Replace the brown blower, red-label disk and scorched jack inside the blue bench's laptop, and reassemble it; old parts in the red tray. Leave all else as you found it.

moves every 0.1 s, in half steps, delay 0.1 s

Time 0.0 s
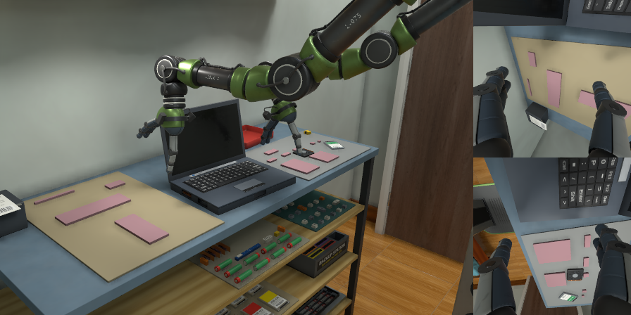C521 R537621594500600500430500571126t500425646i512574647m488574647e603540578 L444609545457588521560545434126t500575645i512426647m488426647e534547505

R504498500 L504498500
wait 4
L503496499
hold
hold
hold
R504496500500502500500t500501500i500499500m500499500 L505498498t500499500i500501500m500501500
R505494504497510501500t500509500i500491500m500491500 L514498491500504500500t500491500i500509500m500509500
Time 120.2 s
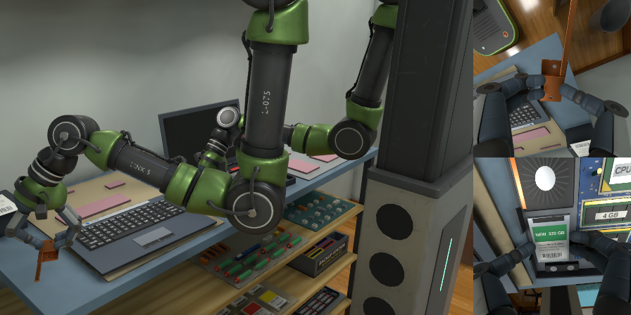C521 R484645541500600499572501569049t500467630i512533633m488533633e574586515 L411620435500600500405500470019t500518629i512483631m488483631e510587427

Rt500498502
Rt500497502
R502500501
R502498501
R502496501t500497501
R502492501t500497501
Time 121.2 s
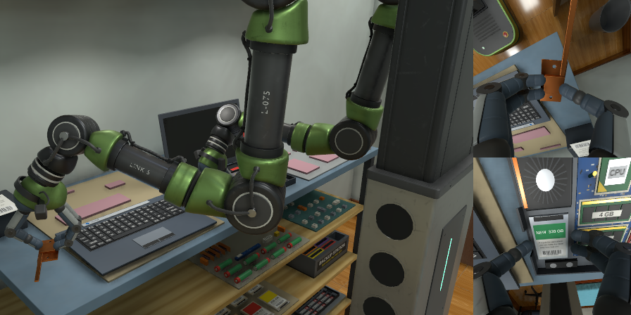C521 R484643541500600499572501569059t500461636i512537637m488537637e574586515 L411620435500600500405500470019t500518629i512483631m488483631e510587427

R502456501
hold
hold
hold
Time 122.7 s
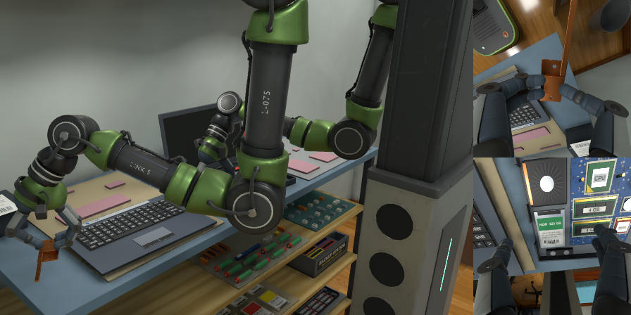C521 R484635541500600499572501569126t500426646i512573647m488573647e573586515 L411620435500600500405500470019t500518629i512483631m488483631e510587427

R500498500502498501500t500504500i500496500m500495500
R497494503507492503500t500512500i500488500m500487500
R493490506515484506500t500512500
R487482512525472512500t500511499i500490499m500489499
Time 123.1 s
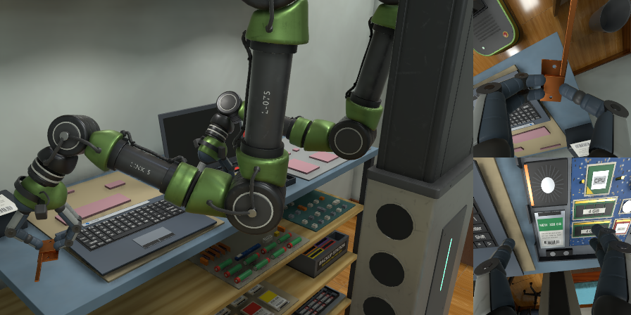C521 R483635541500600501571500571115t500433646i512565647m488565647e573586515 L411620435500600500405500470019t500518629i512483631m488483631e510587427

R481474516537460516500t500511500i500490500m500489500
R475470520545450517500t500512500i500489500m500488500
R473466524549444517500t500512500i500488500m500488500
R473466524552440516500t500512500i500489500m500488500
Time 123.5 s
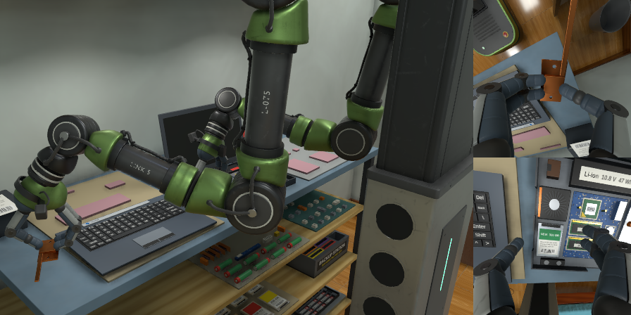C521 R480631544490598517556491582091t500445646i512554647m488553647e574586514 L411620435500600500405500470019t500518629i512483631m488483631e510587427

R476466523552440514500t500512500i500489500m500488500
R477468521551438511500t500512500i500488500m500488500
R479468520551438507500t500512500i500488500m500488500
R482470519550436504500t500512500i500488500m500488500
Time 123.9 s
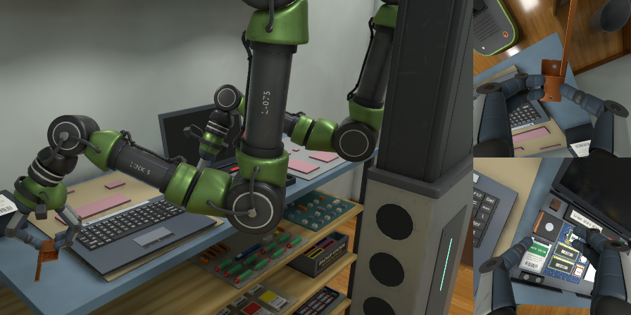C521 R475625549470586541523465591059t500462646i512539647m488537647e575586513 L411620435500600500405500470019t500518629i512483631m488483631e510587427

R482472519549436502500t500512500i500488500m500488500
R485476518548436497500t500512500i500488500m500488500
R485476518549436496500t500512500i500487500m500488500
R487480516548436493500t500506500i500493500m500495500
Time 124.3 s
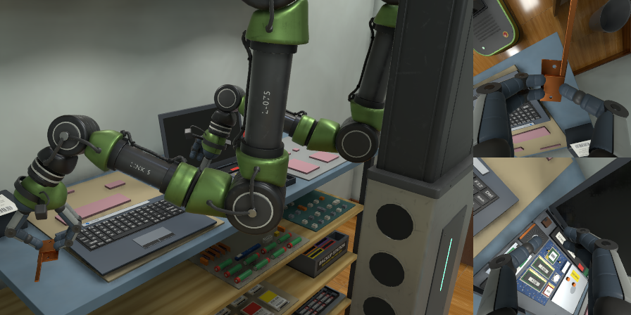C521 R471620553453573550491440580030t500477646i512524647m488523647e576586512 L411620435500600500405500470019t500518629i512483631m488483631e510587427

R488482515547436490500t500504500i500494500m500495500
R488486515544434485500t500503499i500498499m500497499
R490488515544434481500t500507497i500495498m500494498
R490492515541434477500t500503499i500498499m500498499
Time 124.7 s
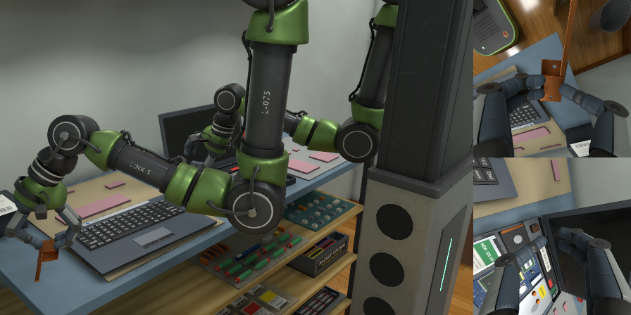C521 R468617555438563547461424552017t500483645i512517646m488516646e576586512 L411620435500600500405500470019t500518629i512483631m488483631e510587427

R490498513540436475500t500505498i500495499m500496499
R491502512538436470500t500508497i500493498m500494498
R491506512535436466500t500509497i500492498m500493498
R490512513530436462500t500494503i500503502m500503502
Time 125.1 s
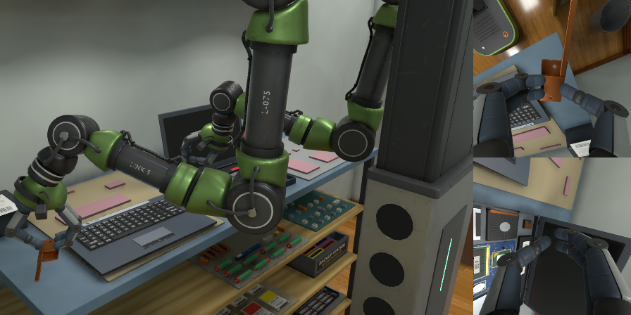C521 R466617557432564537436424514003t500491642i512511645m488511644e574586513 L411620435500600500405500470019t500518629i512483631m488483631e510587427

R490518513527436459500
R489522513525438454500m500506502
R487526512522440450500
R487530512517442446500i500501500
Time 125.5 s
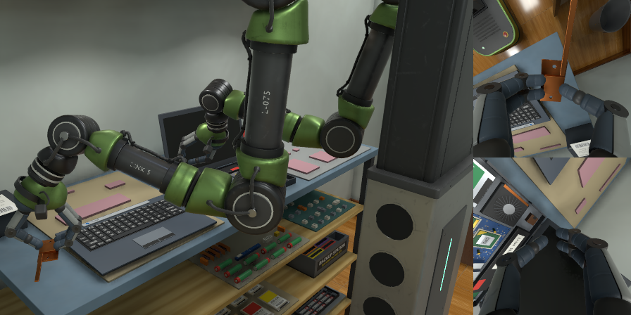C521 R464620559436573525423439481013t500485645i512514647m488514647e567585515 L411620435500600500405500470019t500518629i512483631m488483631e510587427

R487536512511444444500
R485538511506446440500
R485540511501450438500
R485538511496458438500
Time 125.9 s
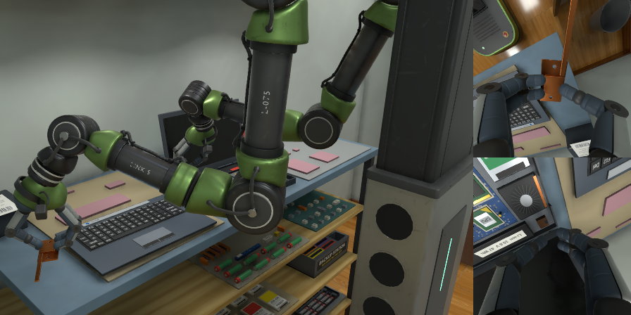C521 R462627561460591511420471447015t500484646i512515647m488516647e554580519 L411620435500600500405500470019t500518629i512483631m488483631e510587427

R487532510495466442500
R491522507494478455500
R497512503495486468500
R499504502497494481500
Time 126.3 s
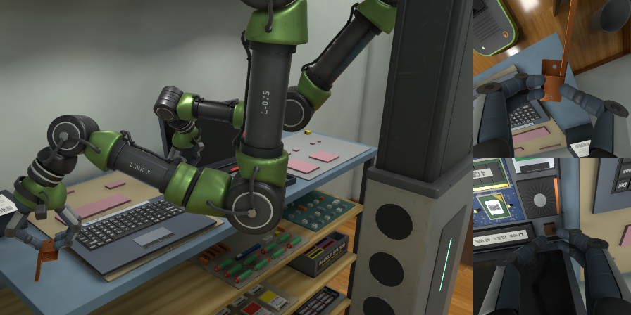C521 R460633563489599503426494433015t500484646i512515647m488516647e537571524 L411620435500600500405500470019t500518629i512483631m488483631e510587427

R502502501496496488500
R502500501497498490500
R502500501497498490500
hold
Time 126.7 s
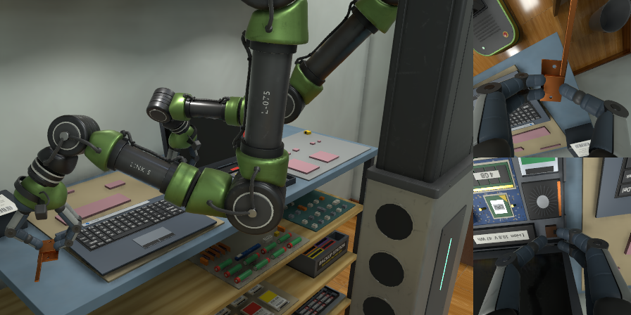C521 R460634563498600501427499431015t500484646i512515647m488516647e531567525 L411619435500600500405500470019t500518629i512483631m488483631e510587427

R502500501
hold
hold
hold
hold
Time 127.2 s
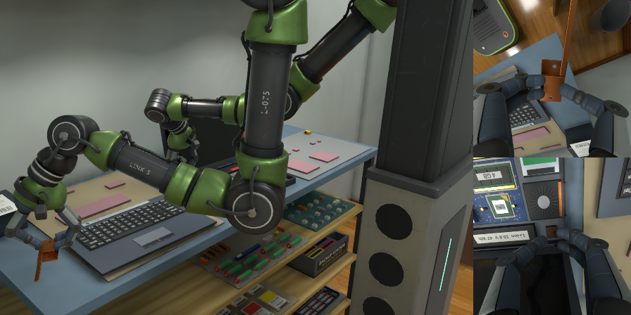C521 R460634563500600500428500431015t500484646i512515647m488516647e529565526 L411620435500600500405500470019t500518629i512483631m488483631e510587427

hold
R503498503
hold
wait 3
R503514499
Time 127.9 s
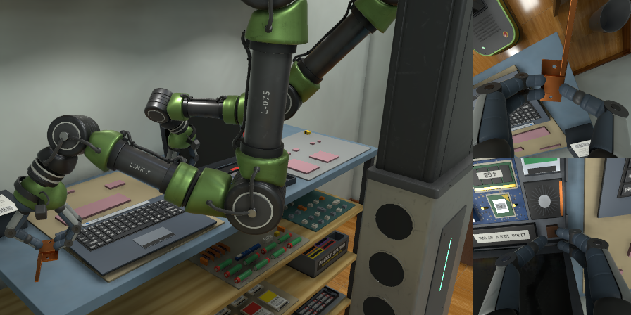C521 R460634563500600500428500431015t500484646i512515647m488516647e529565526 L411620435500600500405500470019t500518629i512483631m488483631e510587427

R503528499
R503532499
R503524499
R503516499500500500500
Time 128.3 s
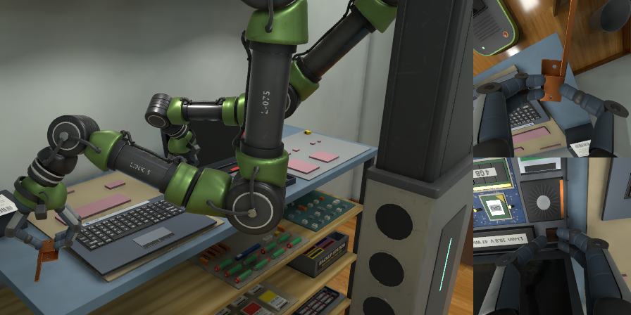C521 R460638563500600500428500431015t500484646i512515647m488516647e528564526 L411620435500600500405500470019t500518629i512483631m488483631e510587427

R503512499
R502508501
R502506501
hold
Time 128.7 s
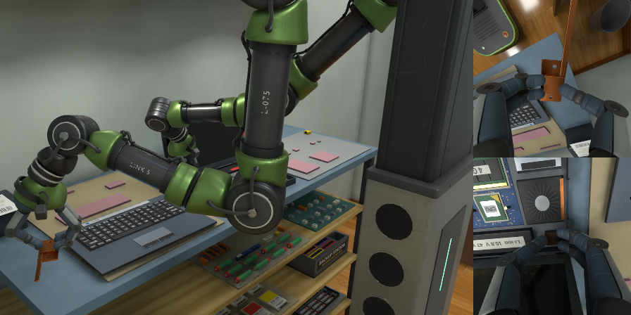C521 R460640563500600500428500431015t500484646i512515647m488515646e527563526 L411620435500600500405500470019t500518629i512483631m488483631e510587427

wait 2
Ri500495500m500496500
Rt500501500
Ri500500499m500501500
Rt500507498i500498499m500498499
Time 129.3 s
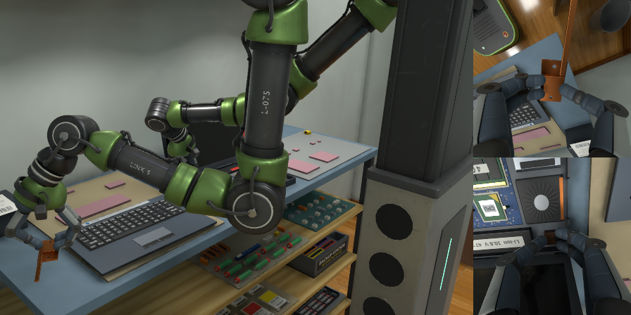C521 R459640563500600500428500431013t500483646i512513647m488513647e527563527 L411620435500600500405500470019t500518629i512483631m488483631e510587427

hold
Ri500496499m500497499
Rm500496499
Rt500504499i500496499m500496499
Rt500505498i500496499
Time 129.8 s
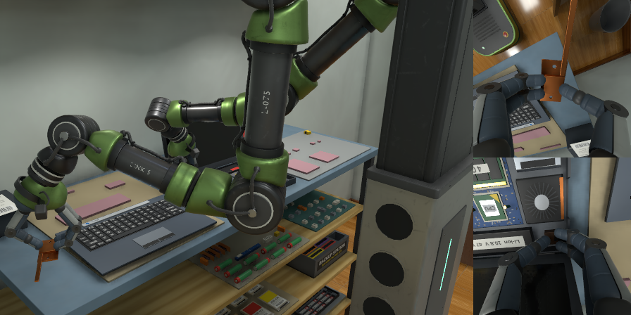C521 R459640563500600500428500431006t500488645i512512646m488512646e527563527 L411620435500600500405500470019t500518629i512483631m488483631e510587427

Rt500506498i500495499m500496499
R504500500t500507497i500495498m500495498
hold
R504498500t500508497i500493498m500494498
Rt500509496i500493497
R504496500t500510495i500492497m500493497
R504492500
R504490500t500511495i500491496m500491496
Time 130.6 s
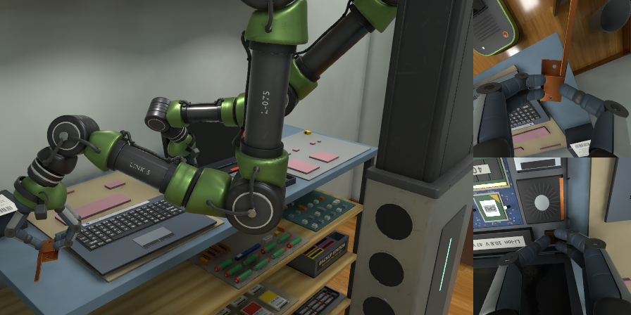C521 R459640563500600500428500431006t500489644i512512646m488512646e527563526 L411620435500600500405500470019t500518629i512483631m488483631e510587427

R504488500
R502486501t500513494i500489495m500490496
R502484501
R502478501t500514494i500488495m500489496
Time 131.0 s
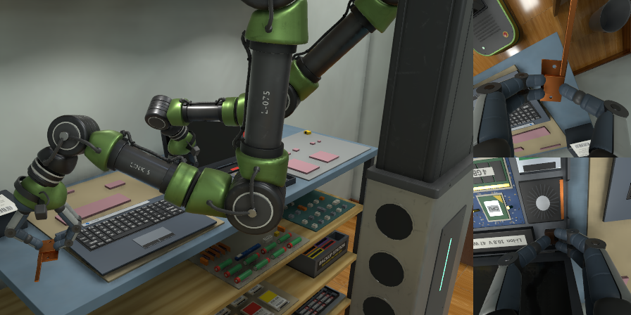C521 R460639563500600500428500431006t500489644i512512646m488512646e528564526 L411620435500600500405500470019t500518629i512483631m488483631e510587427

R503474499
R506470496501498503500
R512468492502496507500
R526462482504492512500
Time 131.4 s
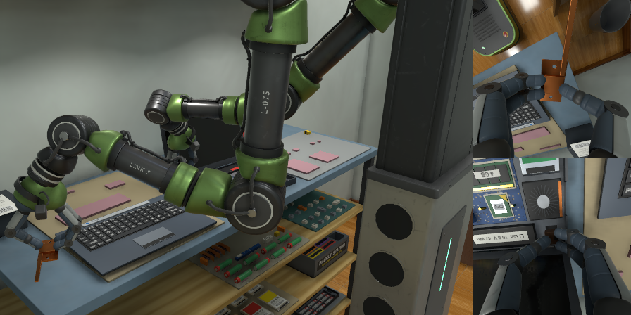C521 R460634563500600500428500431006t500489644i512512646m488512646e529565526 L411620435500600500405500470019t500518629i512483631m488483631e510587427

R540456468507490516500
R556448455508488518500
R566446446507486520500
R566448446507486520500
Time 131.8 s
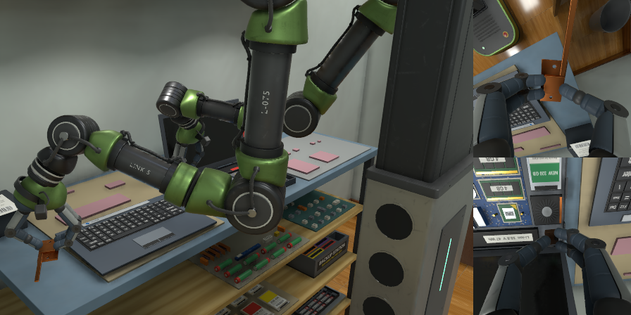C521 R466627558490599504432496427006t500489644i512512646m488512646e541574521 L411620435500600500405500470019t500518629i512483631m488483631e510587427

R559454454506488517500
R541466467505492510500
R524482482502496505500
hold
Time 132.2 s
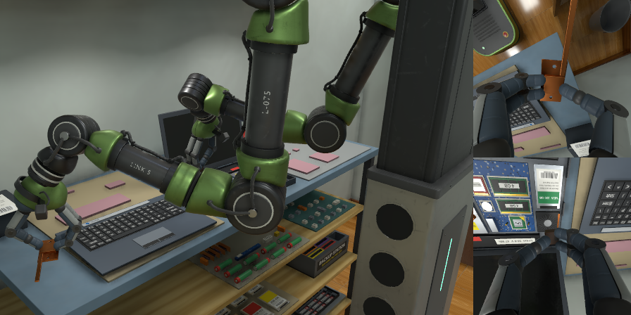C521 R474620550481598507438493422006t500489644i512512646m488512646e556581515 L411619435500600500405500470019t500518629i512483631m488483631e510587427

hold
hold
R503498499
hold
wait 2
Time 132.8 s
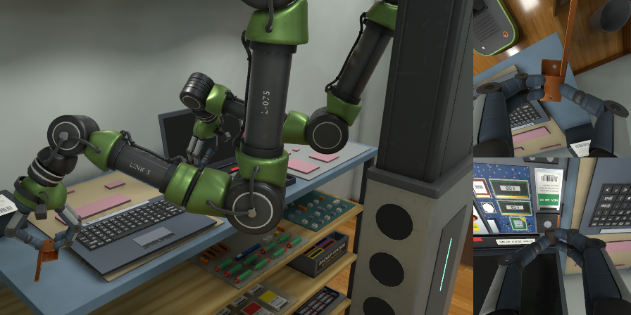C521 R475619550481598507438493422006t500489644i512512646m488512646e557582515 L411620435500600500405500470019t500518629i512483631m488483631e510587427

R500498500
hold
hold
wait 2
B501494500
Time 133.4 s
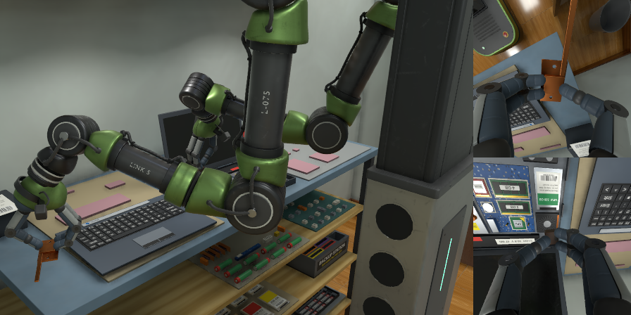C521 R474619550481598507438493422006t500489644i512512646m488512646e557582515 L411620435500600500405500470019t500518629i512483631m488483631e510587427

B504483500
B507469501
B510458501
B512448502
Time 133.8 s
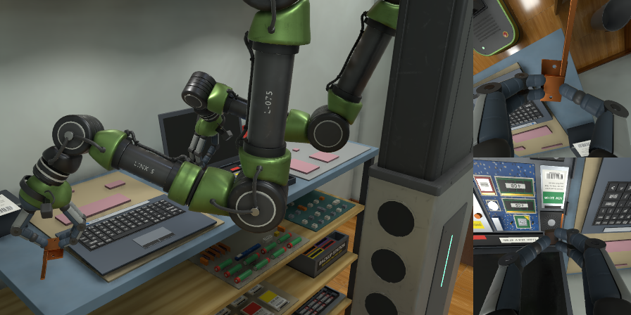C521 R477619554481598507438494422006t500489644i512512646m488512646e560582520 L413620439500600501405500470019t500518629i512483631m488483631e513587432

R507500505 B514440501
B514435502
B515434502
B515435502
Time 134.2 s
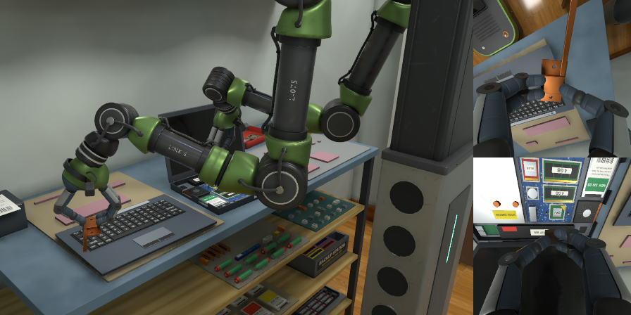C521 R489619576481598506438493422006t500489644i512512646m488512646e572582541 L426619461500600500405500470019t500518629i512483631m488483631e525587453

B514438501
B512444501
B511452501
B509462501
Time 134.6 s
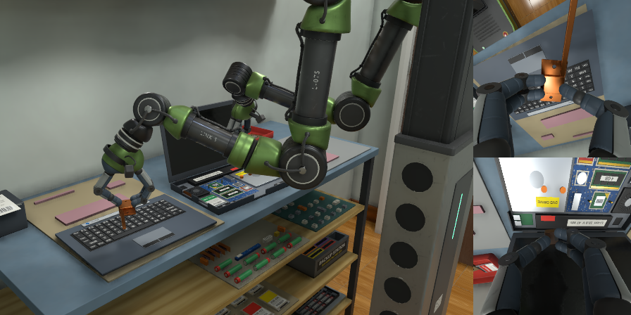C521 R501619598481598506439493421006t500489644i512512646m488512646e584582564 L439619483500600500405500469019t500518629i512483631m488483631e538587476

B506474501
B503487500
hold
hold
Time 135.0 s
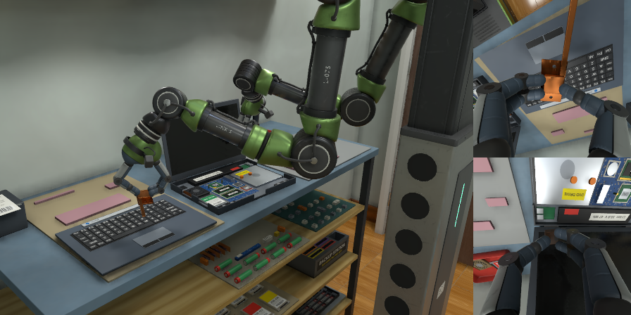C521 R508619609480598506439492421006t500489644i512512646m488512646e590582574 L445619494499600500405499469019t500518629i512483631m488483631e544587486

hold
hold
hold
hold
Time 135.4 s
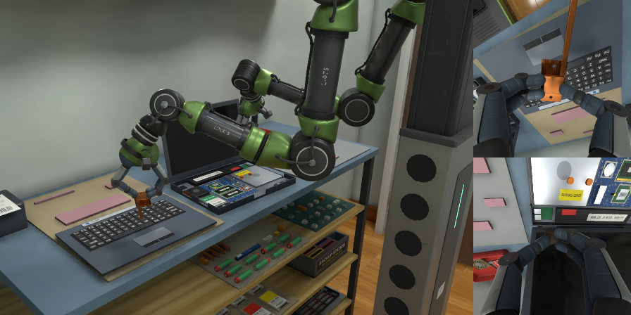C521 R507619608481598507439493421006t500489644i512512646m488512646e590582574 L444620492500600500405500469019t500518629i512483631m488483631e544587486

hold
hold
hold
R526494495503486499500
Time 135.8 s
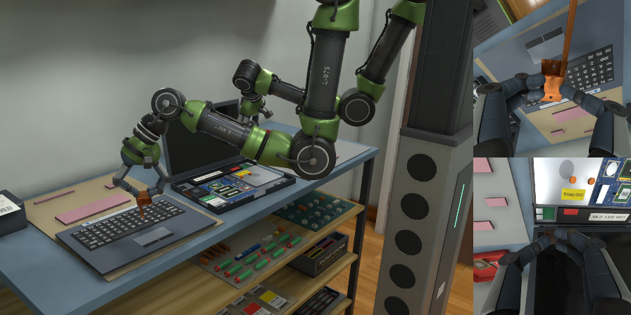C521 R507619609481598506439493421006t500489644i512512646m488512646e590582574 L445619493500600500405500469019t500518629i512483631m488483631e544587486

R550492498504472495500
R571494532507452492500
R573498578508440490500
R556506625510436491500
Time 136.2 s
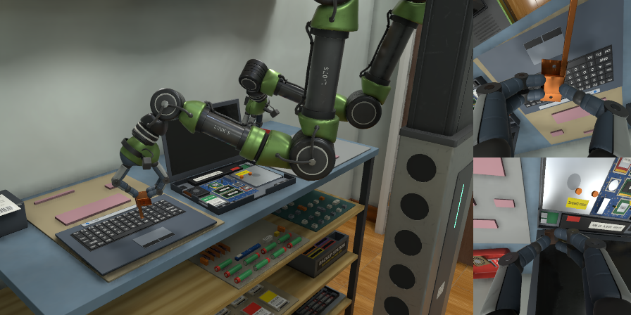C521 R511619608482598506446495416006t500489644i512512646m488512646e596584573 L444620493500600500405500469019t500518629i512483631m488483631e544587486

R534512655510438491500
R511516670509444493500
R496520675509450493500
R483522676509454493500
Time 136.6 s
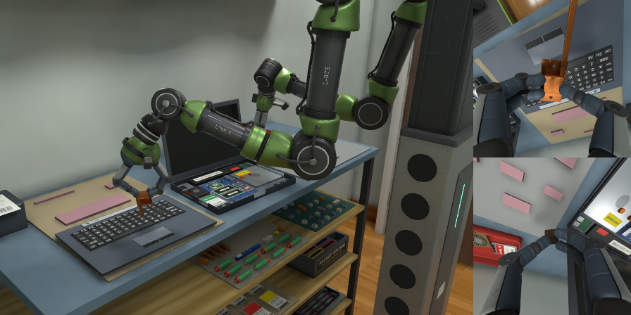C521 R520620632486599504483502401006t500489644i512512646m488512646e602585577 L445619493500600500405500469019t500518629i512483631m488483631e544587486

R476524675509454493500
R469524673509454495500 Lt500493496m500505497
R462526670509452495500
R454530660509450495500
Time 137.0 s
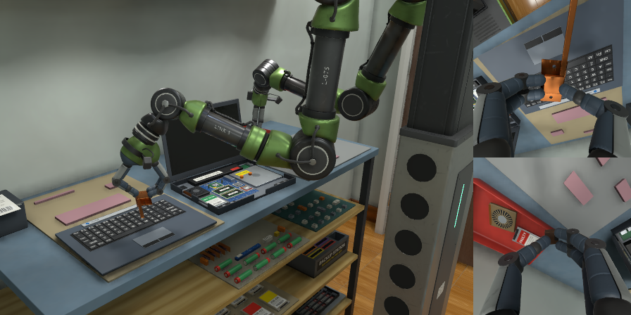C521 R517624661489599505511506401006t500489644i512512646m488512646e593581589 L444620493500600500405500469019t500518629i512483631m488483631e544587486

R450530646509450495500
R454526611509456495500
R462518575508466497500
R477510536504480500500
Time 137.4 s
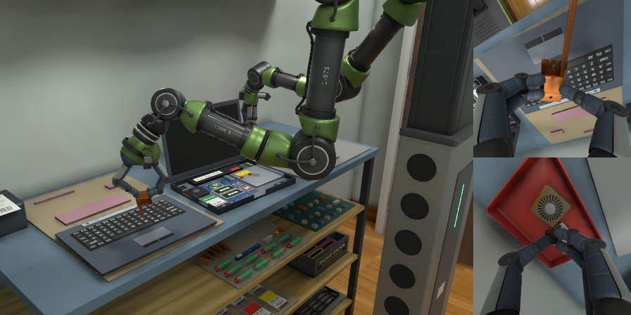C521 R509630686492600506539508408006t500489644i512512646m488512646e582571606 L444620493500600500405500469019t500518629i512483631m488483630e544587486

R488502515
hold
R501498498
hold
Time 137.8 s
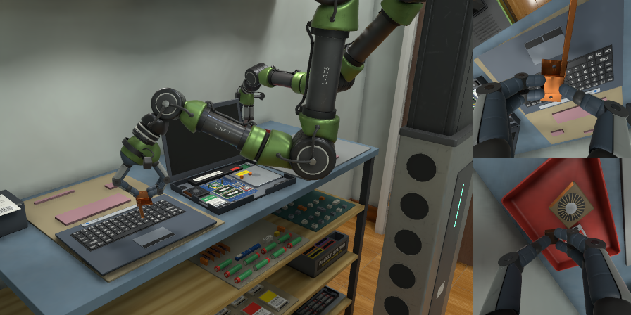C521 R506631691492599507547510412006t500489644i512512646m488512646e579567610 L445619493500600500405500469019t500518629i512483631m488483630e544587486

hold
R501514498
R503528499
R503536499
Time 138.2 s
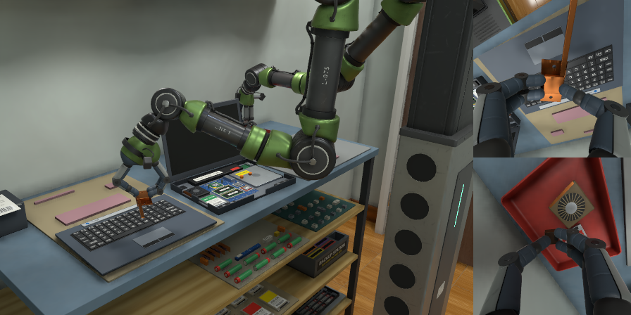C521 R506632691492599507547510412006t500489644i512512646m488512646e579567610 L445620493500600500405500469019t500518629i512483631m488483630e544587486

R503534499
R502526501
R502520501
R503512499
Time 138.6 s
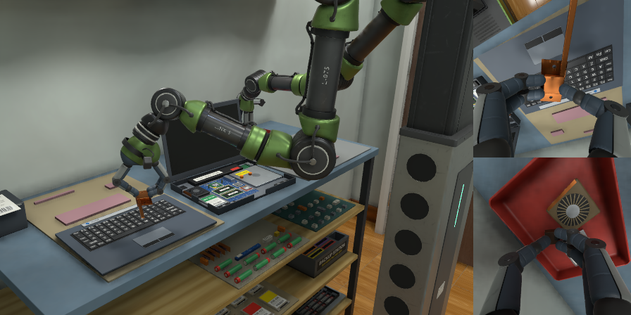C521 R506638691492599507547510412006t500489644i512512646m488512646e578566611 L445619493500600500405500469019t500518629i512483631m488483630e544587486

R503508499
hold
hold
hold
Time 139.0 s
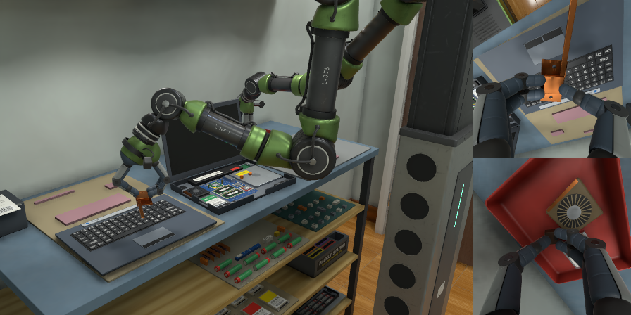C521 R506639691492599507547510412006t500489644i512512646m488512646e578565611 L445619493500600500405500469019t500518629i512483631m488483630e544587486

Rt500512494i500489495m500490495
Rt500506498i500495498m500495498
Rt500498501i500501500m500501500
R503498499t500496501i500503500m500503500
R503494499t500493501i500506501m500506501
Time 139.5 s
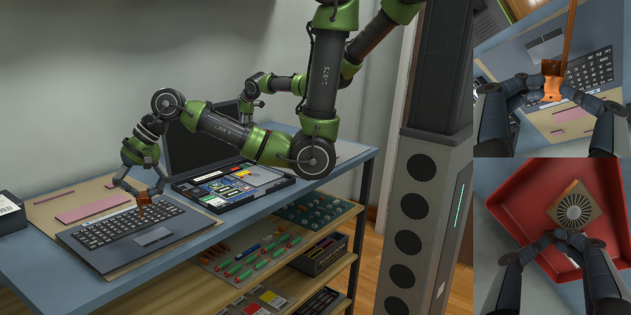C521 R506640691492599507547510412006t500488645i512512646m488512646e578565611 L445620493500600500405500469019t500518629i512483631m488483630e544587486

R503490499m500504501
R503484499t500497500i500503500
R503480499i500501500
R501474498
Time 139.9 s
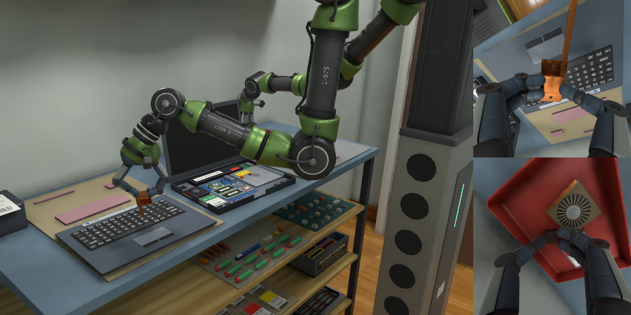C521 R506639691492599507547510412018t500482646i512517647m488516647e578566611 L445619493500600500405500469019t500518629i512483631m488483630e544587486

R501468498
R519464501499506497500m500501500
R551460507497516497500
R592462517495526496500
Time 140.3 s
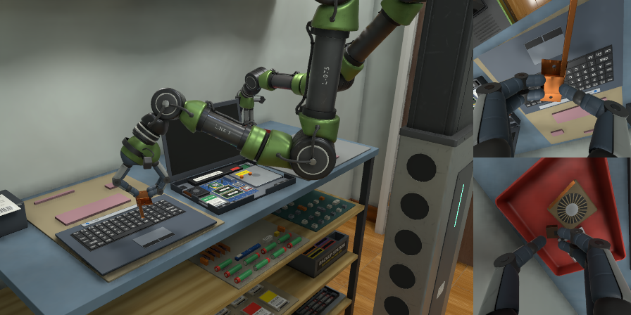C521 R506634691492599507546510412018t500482645i512517647m488516647e579567610 L445619493500600500405500469019t500518629i512483631m488483630e544587486

R627470526494530498500
R652480534495532496500
R661490537495530496500
R665496539495530496500
